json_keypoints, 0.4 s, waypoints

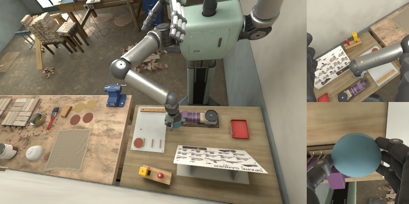R 461 -187 132, 0 -1 -100, -2 -100 1, 67, tips 0 -45 145, 23 33 146, 0 40 146, -23 33 146. L 388 -187 774, 69 -38 -61, -58 -80 -15, 126, tips 0 76 145, 23 -74 147, 0 -74 147, -23 -74 147. Base. Camera 824 -91 1087, -46 -24 -85, -12 97 -21
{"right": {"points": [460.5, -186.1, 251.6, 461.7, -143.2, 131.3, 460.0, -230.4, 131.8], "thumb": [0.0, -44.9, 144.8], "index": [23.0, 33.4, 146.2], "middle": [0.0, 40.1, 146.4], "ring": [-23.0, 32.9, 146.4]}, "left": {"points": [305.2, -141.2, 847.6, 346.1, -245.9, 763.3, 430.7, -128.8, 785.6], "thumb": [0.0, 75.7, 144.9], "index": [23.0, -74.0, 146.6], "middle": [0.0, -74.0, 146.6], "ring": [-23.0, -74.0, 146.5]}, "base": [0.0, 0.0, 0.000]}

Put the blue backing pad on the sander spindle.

{"right": {"points": [443.4, -124.4, 257.2, 424.2, -93.7, 137.1, 463.9, -154.4, 137.2], "thumb": [0.0, -28.1, 143.1], "index": [23.0, 23.1, 144.4], "middle": [0.0, 30.4, 145.4], "ring": [-23.0, 22.6, 144.6]}, "left": {"points": [305.0, -141.9, 847.4, 346.0, -246.6, 763.2, 430.5, -129.6, 785.5]}}
